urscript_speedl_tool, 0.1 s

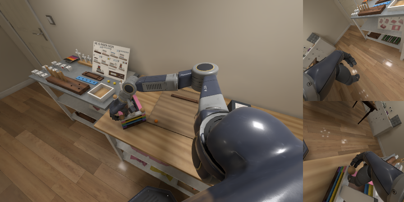R -172 536 390, 10 98 17, -95 14 -28, 32, tips 15 24 124, 24 71 125, 6 71 125, -10 41 66, -22 39 59. L -537 406 -21, 0 100 0, 70 0 -72, 32, tips 15 -23 124, 23 -70 125, 7 -70 125, -10 -40 66, -22 -39 59. Base. Head -34 46. Camera 657, 0 72 69, 100 0 0

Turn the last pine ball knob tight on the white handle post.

speedl(in_tool([0.002, -0.007, -0.002, -0.21, -0.27, -1.71]), a=5) # right
rq_move(169) # right
set_thumb([0.000, 0.000, 0.000]) # right
set_index([0.000, 0.000, 0.000]) # right
set_middle([0.000, 0.000, 0.000]) # right
set_ring([0.000, 0.000, 0.000]) # right
set_little([0.000, 0.000, 0.000]) # right
speedl(in_tool([0.000, 0.000, 0.000, 0.00, 0.00, 0.00]), a=5) # left
rq_move(169) # left
set_thumb([0.000, 0.000, 0.000]) # left
set_index([0.000, 0.000, 0.000]) # left
set_middle([0.000, 0.000, 0.000]) # left
set_ring([0.000, 0.000, 0.000]) # left
set_little([0.000, 0.000, 0.000]) # left
set_base([0.000, 0.000, 0.00])
set_head([0.00, 0.00])
